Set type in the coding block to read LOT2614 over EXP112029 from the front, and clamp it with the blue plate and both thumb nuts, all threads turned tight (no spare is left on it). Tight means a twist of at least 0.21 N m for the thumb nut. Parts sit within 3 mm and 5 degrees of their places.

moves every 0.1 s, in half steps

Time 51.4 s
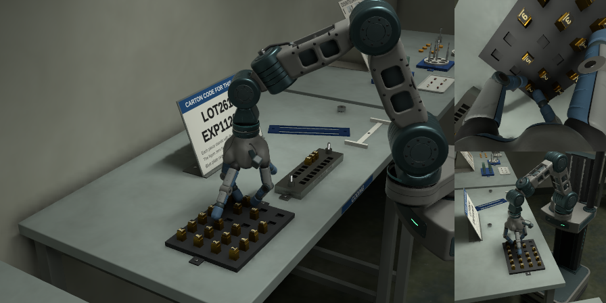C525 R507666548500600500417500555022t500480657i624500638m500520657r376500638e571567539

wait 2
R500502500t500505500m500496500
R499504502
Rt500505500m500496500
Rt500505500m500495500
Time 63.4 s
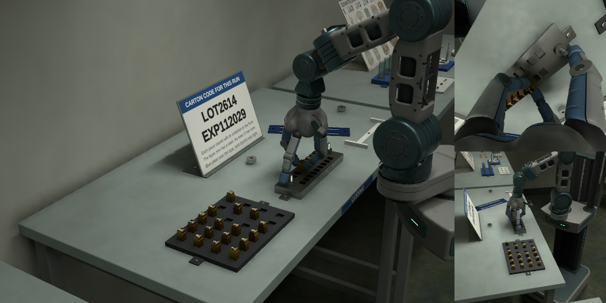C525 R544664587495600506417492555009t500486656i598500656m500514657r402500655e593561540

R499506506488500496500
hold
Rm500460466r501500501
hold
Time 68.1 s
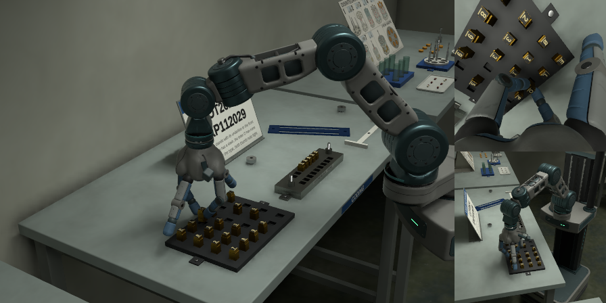C525 R483662531499600500417499555009t500487656i618500644m500514657r382500643e552578534

R503442504t500526482i493500505r507500505
R523442521503500499500i493500505r507500505
R547448541504500500500i493500505r507500505
R568468556506500501500i493500505r507500505e566464502
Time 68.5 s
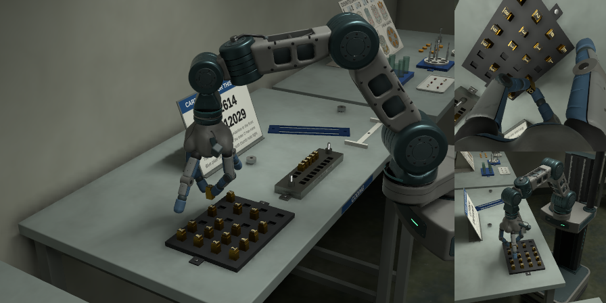C525 R489651537499600502417498555009t500487656i610500649m500514657r389500649e559573535

R577488565506500501500t500526483i493500504r507500505e572468500
R580500569508500502500i493500504r505500503
R581502571508500502500r501500501
R582500570508500502500i494500503r498500499
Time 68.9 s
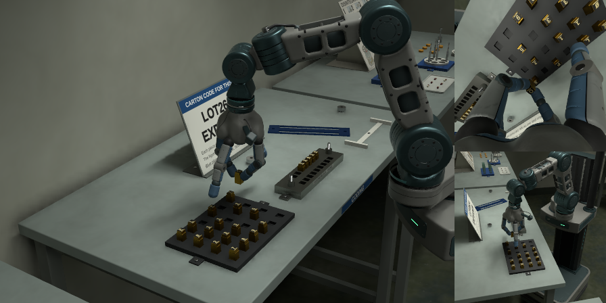C525 R506651551497600507417493555009t500487656i603500653m500514657r394500652e574566536

R582500570509500500500r500500499
R582500570511500501500i496500502r498500499
R581500571508500502500
R582500570508500502500i498500501m500459466r503500501
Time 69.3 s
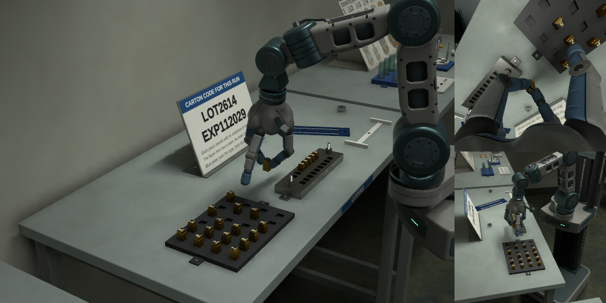C525 R523650566494599512417489554009t500487656i598500656m500514657r392500651e589562536

R582502570509500500500r501500500
R578506568509500500500
R574512563508500502500r504500502
R555530547506502501500r506500503
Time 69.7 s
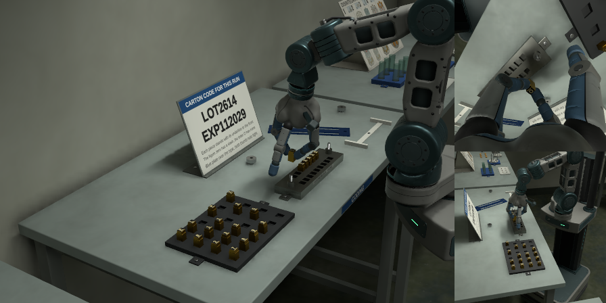C525 R538653580493598518417484553009t500487656i598500656m500514657r396500652e599561534

R531546527
R512546512r505500502
R504532504
hold
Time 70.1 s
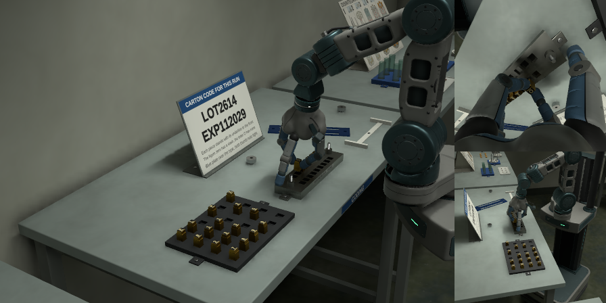C525 R541661582493598519417484554009t500487656i598500656m500514657r402500655e597561535

hold
R498500499
hold
hold
hold
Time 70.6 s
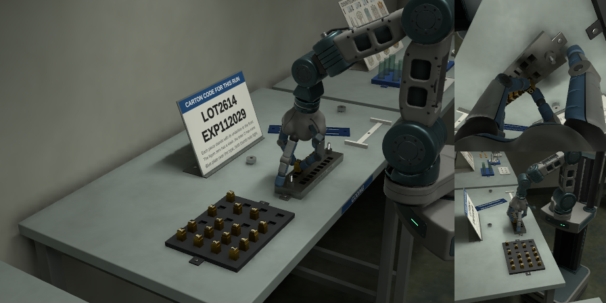C525 R541661582493598519417484554009t500487656i598500656m500514657r402500655e597561535

hold
R500506500503498504500
R500512500504498504500
R502508496
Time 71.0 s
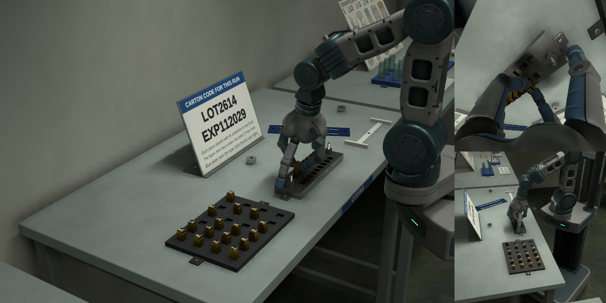C525 R541662582491598520417482553009t500487656i598500656m500514657r402500655e598561535

R502504496
R502500496
R502500496497500501500
R500502500490500497500
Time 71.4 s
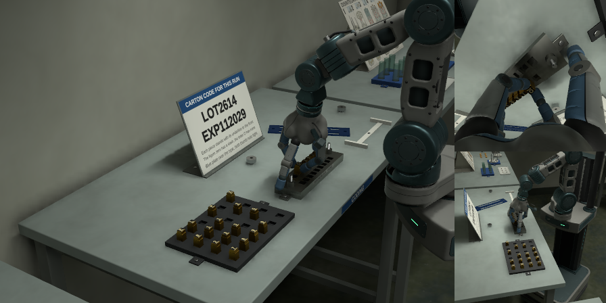C525 R541663582491598519417482553009t500487656i598500656m500514657r402500655e598561534

R498504504485500495500
R497506505485500490500t500525484m500459465r501500501
R497506505487500489500
R496504503493500492500
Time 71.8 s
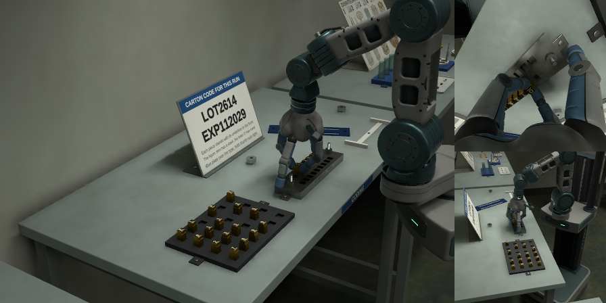C525 R541664582498599510416492554009t500486656i598500656m500514657r401500655e593561539

hold
hold
Rt500520488m500467475
R500504500t500507497m500488494r501500500
Rt500499500m500501500r500500499
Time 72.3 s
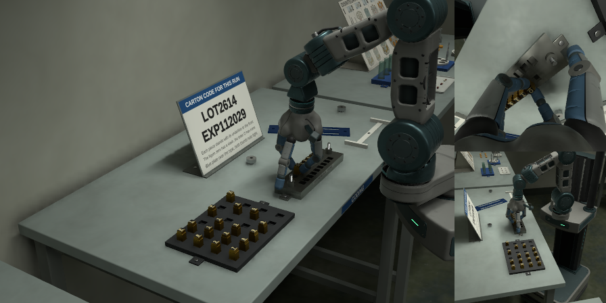C525 R541664582499599510416493555011t500486657i598500656m500515657r401500655e592561540

Rt500497500m500503500r501500500
R499494502t500497499m500503499r500500501
R498478499r501500501
R492456494t500499500
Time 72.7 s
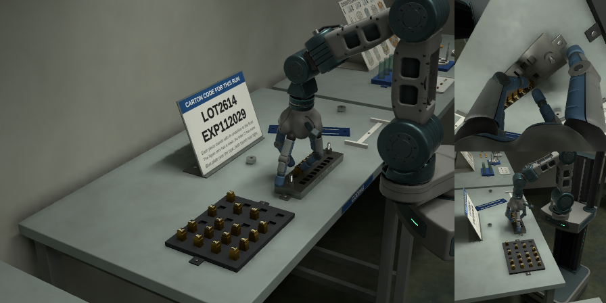C525 R541661582499600510416493554017t500483656i598500656m500518657r401500655e592561539

R480442481t500498501i513500493m500502500r488500493
R455456460498500499500i517500490m500502501r485500491
R431480437496500498500t500498501i517500490r482500489
R418496426496500500500i514500490r486500490
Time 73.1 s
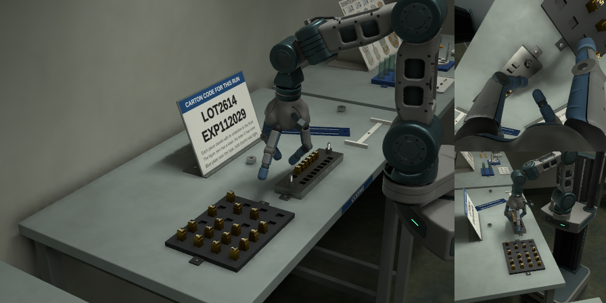C525 R530653572499600508416495555021t500481657i614500647m500520657r386500646e592561538

R418500423496500500500i511500491r489500491
R417500423496500500500r493500494
R416502422496500500500i505500495
R417502423495500502500i503500497r497500498
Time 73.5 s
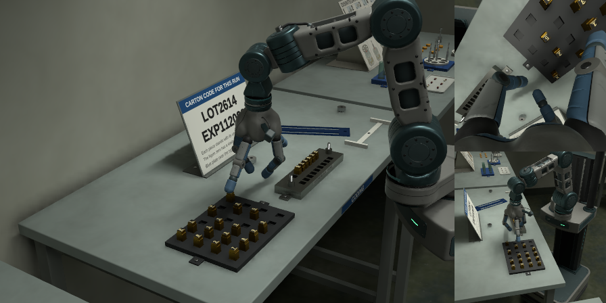C525 R512653556500600506417497555021t500480657i623500640m500520658r377500639e580563538

R417500423495500502500
R417500423
R415502424496500500500
R417502425495500502500
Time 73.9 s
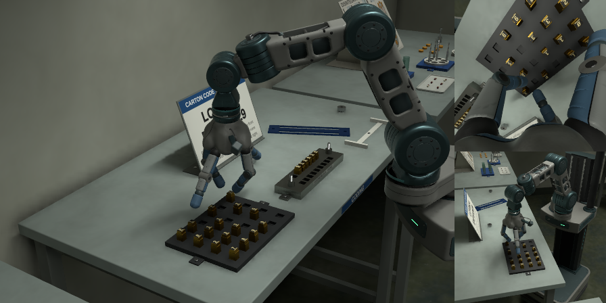C525 R495653539501600503417499555021t500480657i624500638m500520658r376500638e566569536

R418502426495500502500
R420508427495500502500
R426520434
R448542456e450544484
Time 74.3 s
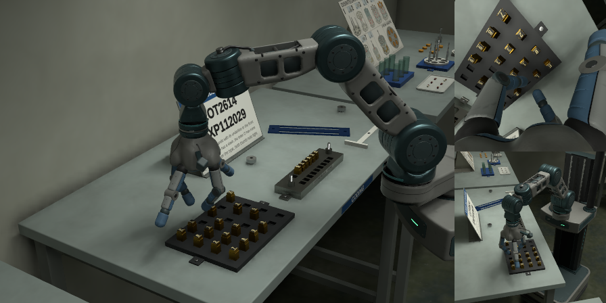C525 R479656524501600501417500555021t500480657i624500638m500520658r376500638e551578532

R475560479e471534486
R492552494
R497534501
R498516504497500501500
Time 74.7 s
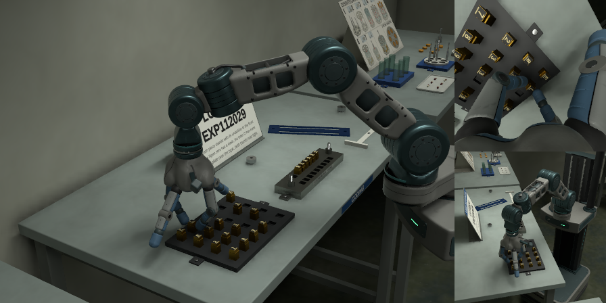C525 R478666523500600501417500555021t500480657i624500638m500520658r376500638e547583530

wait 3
R500500500
hold
hold
R500502500t500504500m500495500
R497504501
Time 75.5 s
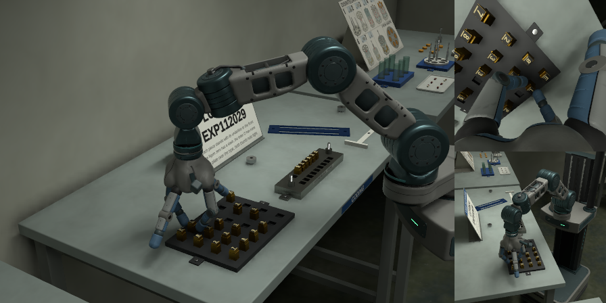C525 R477666523500600500417500555020t500481657i624500638m500520658r376500638e547583531

Rt500504500m500495500
Rt500505500m500495500
R500498500t500504498m500492496
R500494500t500515491i495500504m500476485r503500502
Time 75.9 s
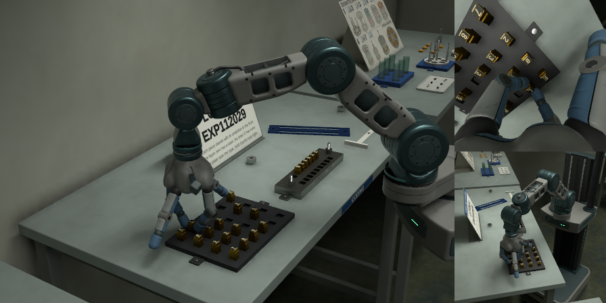C525 R477666523500600500417500555013t500484658i624500638m500516658r376500638e547584531

R500484500t500524483i493500506m500462471r506500505
R500472500t500527481m500460467r507500506
R502454501i493500505m500460467r507500505
R506440505i493500505r507500505
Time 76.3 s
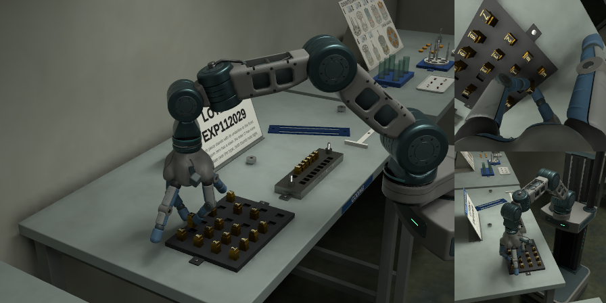C525 R477661523500600500417500555009t500486656i617500644m500514657r383500644e548582531

R528440525504500502500i493500505r507500505
R553452546506500501500t500525483i493500505r507500505
R572472562506500501500i493500505r507500505
R579490570508500502500i493500504r507500504
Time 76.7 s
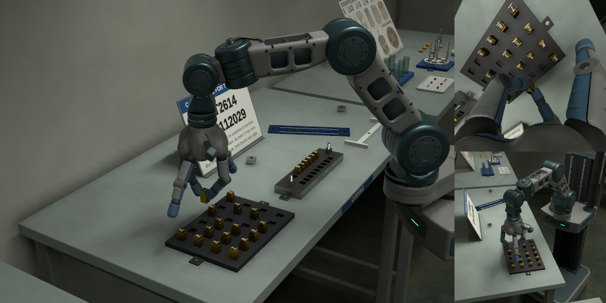C525 R487651531499600503417497555009t500486656i609500650m500514657r391500650e558573533

R582500574508500502500i493500504r507500504
R584500573508500502500i492500504r508500504
R584500573508500502500i493500504r508500504
R584500573509500500500
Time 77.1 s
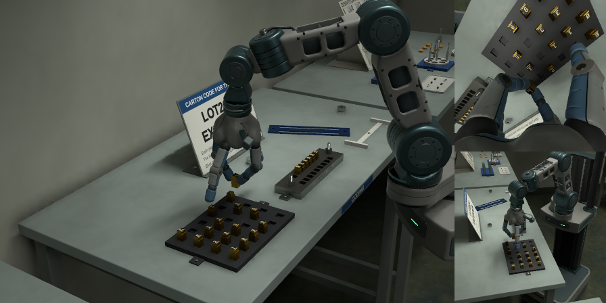C525 R504651547496600508417492555009t500486656i601500654m500514657r399500654e575565535

R582500572509500500500
R582500574509500500500
R582500574508500502500
R582500574508502502500
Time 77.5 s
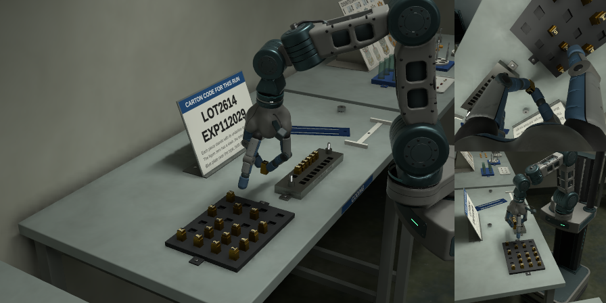C525 R521651562494599513417488554009t500486656i598500656m500514657r402500656e590562536

R582502574509502500500
R577510570509500500500e545500482
R559530552506500501500e522500487
R537548529504500500500
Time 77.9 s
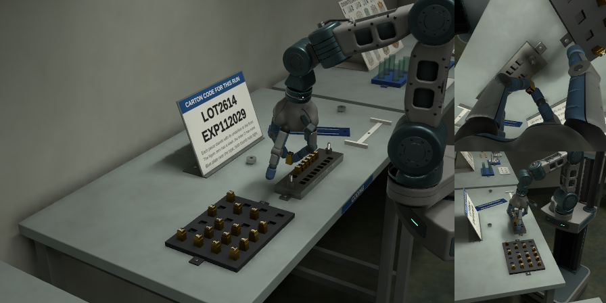C525 R536654576493598518417484554009t500486656i598500656m500514657r402500656e599561533

R514546516
R504532504
R501516498
hold
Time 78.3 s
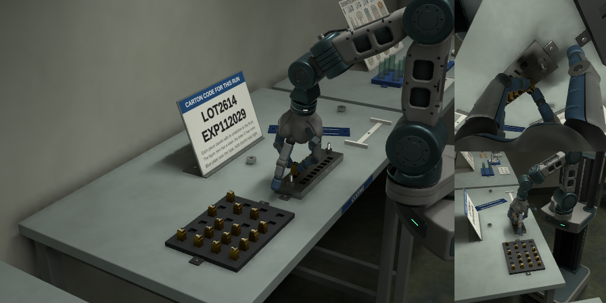C525 R538661578493598519417484553009t500486656i598500656m500514657r402500656e597561535

Ri499500500m500459466
hold
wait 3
R500506500502500501500
R500510500
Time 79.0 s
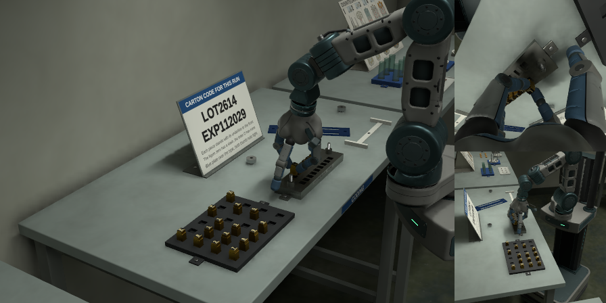C525 R538661578493598520417483553009t500486656i597500656m500514657r402500656e597561535

R501508498
R502504496
R502502496
R500500496497500501500
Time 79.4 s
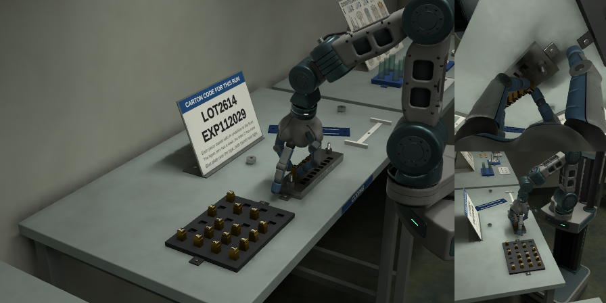C525 R538663577493598520417483553009t500486656i597500656m500514657r402500656e597561535

R500502500492500498500
R500504504487500496500
R497506505485500490500
R496506507487500489500
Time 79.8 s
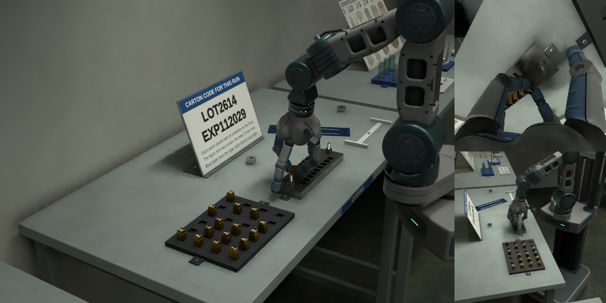C525 R538663578496599512417490554009t500486656i597500656m500514657r402500656e593561538

R496504504493500492500
hold
Rt500524484m500459465
hold
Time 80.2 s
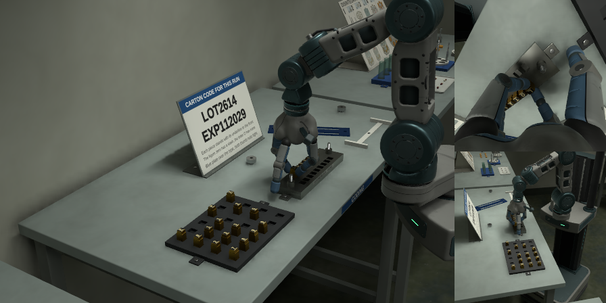C525 R538664578500600510417495555009t500486656i597500656m500514657r402500655e590561540

Rt500519489m500467476
R500502500t500507497m500488494r501500500
Rt500499500m500501500r501500500
R500504500t500497500m500503500r500500501
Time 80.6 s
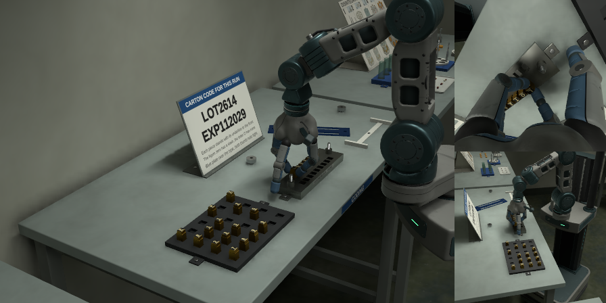C525 R538664578500600510417494555012t500485656i597500656m500515658r402500655e590561540

Rt500497499m500503499r500500501
R500492500m500502499r501500500
R500480500r500500499
R496456494t500501500i502500499m500502500r499500499
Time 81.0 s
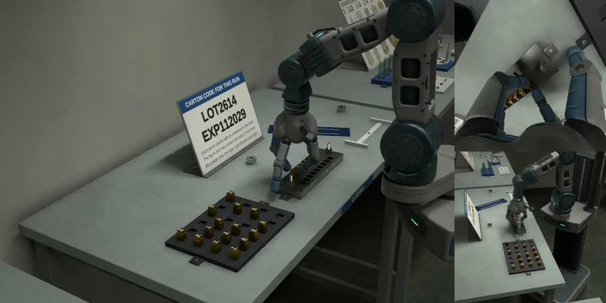C525 R538662578500600510416495555017t500482656i597500656m500518657r402500655e591561539

R490442479497500501500t500499501i513500493r488500493
R478456445i518500490r486500492
R467480414496500500500t500498502m500501501r481500488
R459494397494500499500t500498501i514500490r488500492
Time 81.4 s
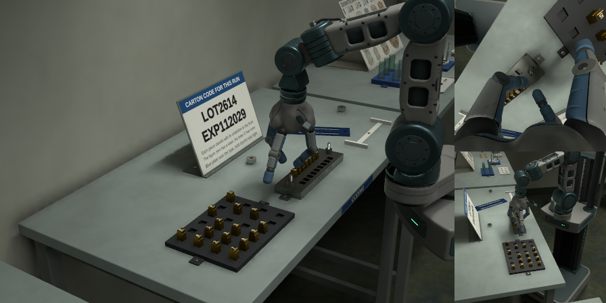C525 R534653568499600508417495555020t500481657i612500648m500520657r389500648e595561535

R458498396494500499500i511500491r491500493
R459500397494500499500i509500492r493500494
R459500395r494500495
R459500395495500502500
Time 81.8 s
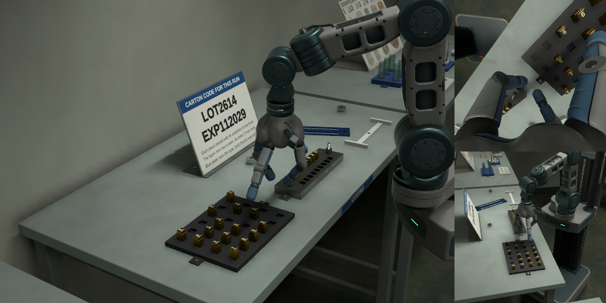C525 R525653545500600505417498555022t500480657i622500639m500520658r378500640e591562533

R459502397493500501500i502500499
R461510403493500501500
R464520411493500501500
R475542438
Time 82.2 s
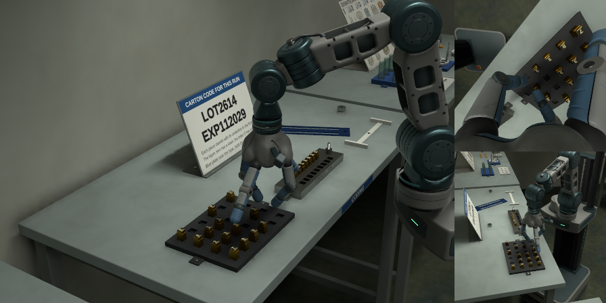C525 R517655524501600501417500556022t500480657i624500638m500520658r376500638e584564528

R487560471
R495554493
R498534499
R499516502
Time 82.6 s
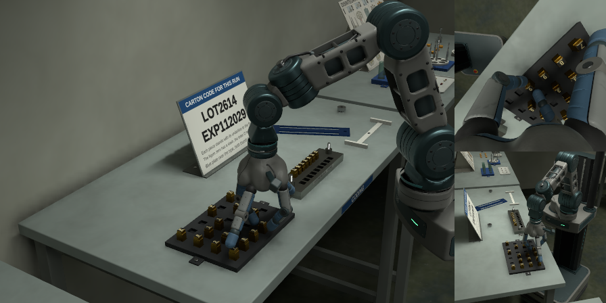C525 R515665520500600500417500556022t500480657i624500638m500520658r376500638e578566527

hold
R501500503
hold
hold
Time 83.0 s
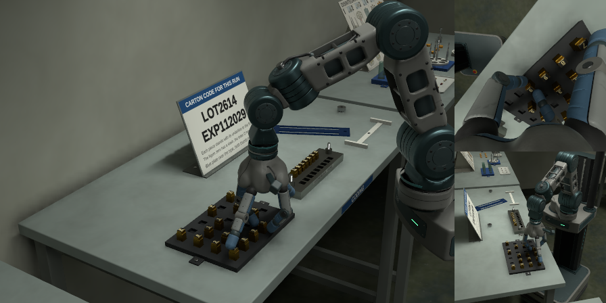C525 R515666520500600500417500555022t500480657i624500638m500520658r376500638e578566527

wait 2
R500502500t500504500m500494500
R500504500
Rt500505500
Rt500505500m500494499
Rt500505497i499500501m500490495r501500501
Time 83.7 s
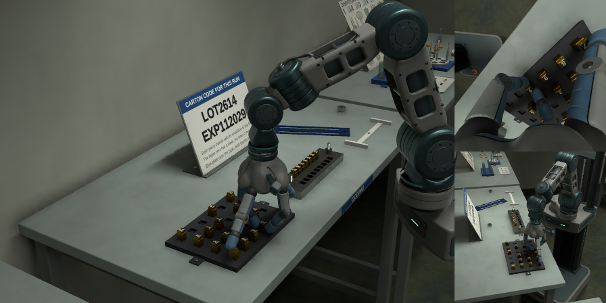C525 R515666520500600500417500555013t500484658i624500638m500516658r376500638e578566527

R499496502t500516490i497500503m500474483r506500505
R499484502t500525482i493500506m500461469r507500506
R500470500t500527481i493500506m500459466r507500506
R502452501t500526482i493500506r507500505
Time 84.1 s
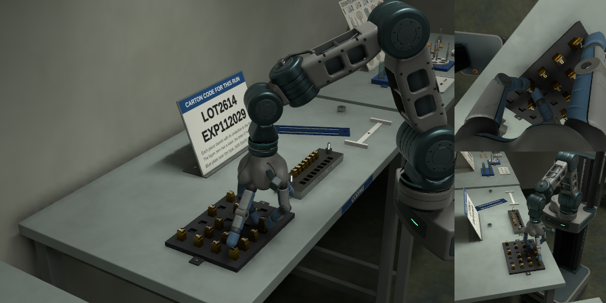C525 R515663520500600500417500555009t500486656i619500643m500514657r382500643e579565527

R504438506i493500505r507500505
R519440534502500501500t500525483i493500505r507500505
R538456563504500500500i493500505r507500505
R552476584506500501500i493500505r507500505e558488509
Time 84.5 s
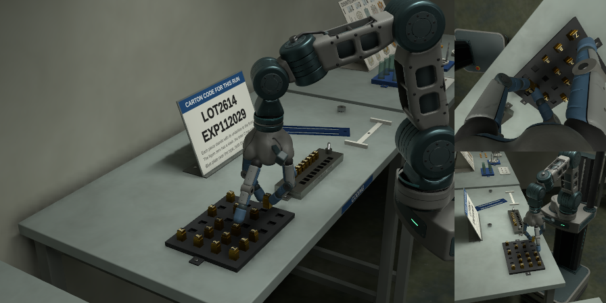C525 R519652527499600501417499555009t500486656i611500648m500514657r390500649e588563529

R557492591508500502500i493500505r507500504
R559500592508500502500i495500503r507500504
R558500596508500502500i499500500
R557500597506500501500i502500499r505500503
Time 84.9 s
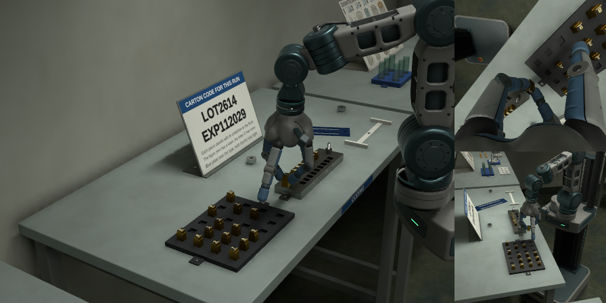C525 R531651547497600506417494555009t500486656i605500653m500514657r397500653e600561531

R559500596507500499500i499500500r504500502
R558500596509500500500i497500502
R558500596508500502500i499500501
R560502595508500502500i498500501m500459466r501500500
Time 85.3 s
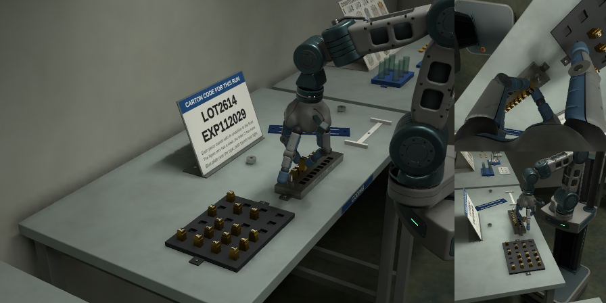C525 R543651567495599510417491555009t500486656i604500653m500514657r401500655e607562530

R559502596509500500500i500500499r502500500
R558500596509500500500i502500499
R558500596508500502500i499500500e476502486
R558502596508502502500i496500502e462494495
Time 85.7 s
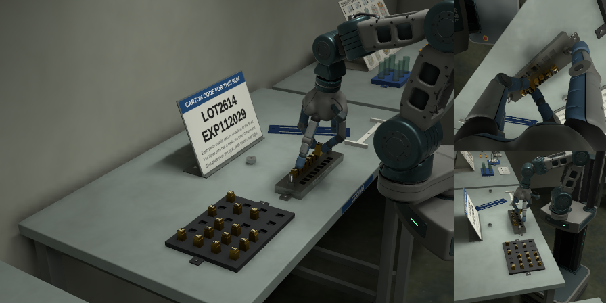C525 R555651587494599515417486554009t500486656i605500652m500514657r403500656e606563527

R557508588506502501500i499500501e459490511
R541530570506500501500i497500501
R526550542
R511546519i501500499
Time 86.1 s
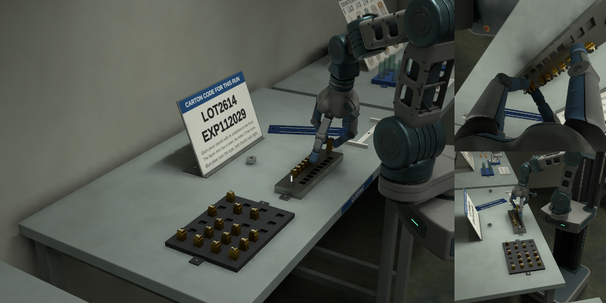C525 R564656602493598518417484553009t500486656i601500654m500514657r403500656e598562531

R504532506i498500501
R502516501t500525484i496500502
Ri496500502
hold
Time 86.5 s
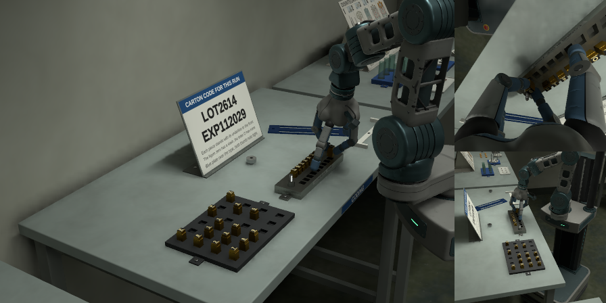C525 R565661602493598519417484553009t500486656i598500656m500514657r403500656e596562533

hold
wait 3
R498506499502500501500
R497512501e504496509
R499510497e507496508
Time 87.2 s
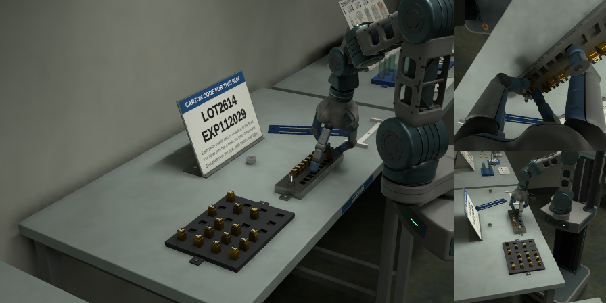C525 R564662602493598520417483553009t500486656i598500656m500514657r403500656e597561534

R502504496
R502500496
R499502497498500499500
R500502500489498499500
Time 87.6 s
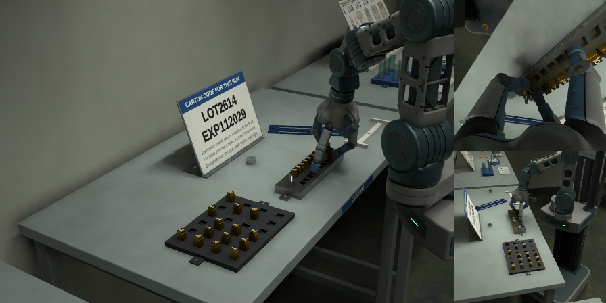C525 R565663602493598519417484553009t500486656i598500656m500514657r403500656e597561534

R500504504479498496500
R498508508478500496500
R498510508479500496500
R499506506487500498500t500524484i499500500m500459465
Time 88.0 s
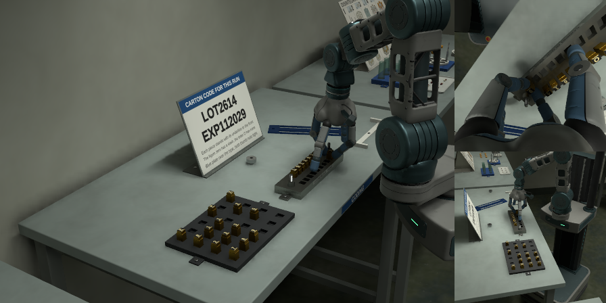C525 R564664603495600504417494555009t500486656i598500656m500514657r403500656e592562543

hold
hold
hold
R500502500t500519489m500467476
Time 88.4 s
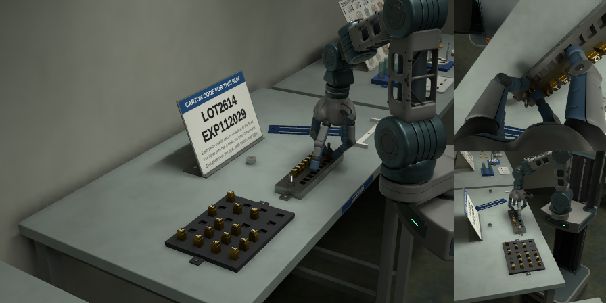C525 R564664603495600503417494555009t500486656i597500656m500514657r403500656e592562545

Rt500507497m500488494
R500502500t500499500m500501500
Rt500497500m500503500
R500490500t500497499m500503499
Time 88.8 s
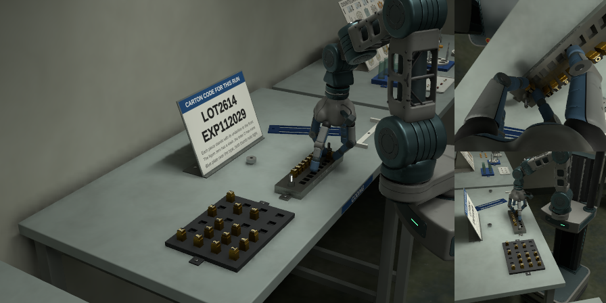C525 R564665603495600503417494555015t500483656i597500656m500517658r403500656e592562545

R498476499
R493454492t500499500i505500498m500503500r495500498
R482440482t500499501i516500491r487500493
R458452459498500499500t500499501i518500489r481500489
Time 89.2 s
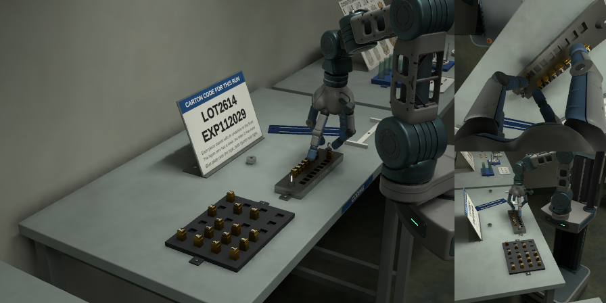C525 R562655601495600504417494555019t500481656i605500652m500519657r396500652e594561540

R435478434t500499501i519500487
R419496420499500497500t500499501i513500490m500501500r485500489
R417500419499500497500t500499501i509500493r489500492
R419500420i506500495r493500494
